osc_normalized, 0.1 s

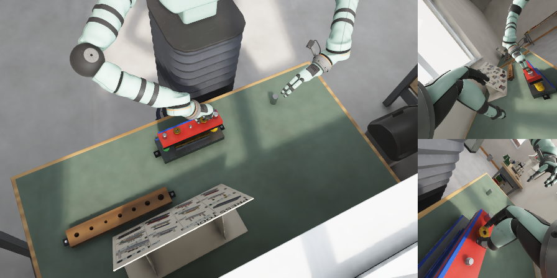R 376 -154 128, 0 -1 -100, 8 100 -1, 12, tips 12 22 104, 13 55 105, 6 38 53. L 455 125 254, 0 -53 -85, -37 79 -49, 69, tips 13 2 105, 20 -80 105, 5 -81 105. Base. Camera 929 -456 1229, -38 23 -89, 44 90 4

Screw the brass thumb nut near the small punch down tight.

[-0.004, 0.005, 0.000, 0.006, 0.005, -0.189, 1.00, 0.000, 0.000, 0.000, 0.000, 0.000, 0.000, 0.000, 0.000, 0.000, 0.000, 0.000, 0.000, 0.000, 0.000, 0.000, -0.72, 0.000, 0.000, 0.000, 0.000, 0.000, 0.000, 0.000, 0.000, 0.000, 0.000, 0.000, 0.000]
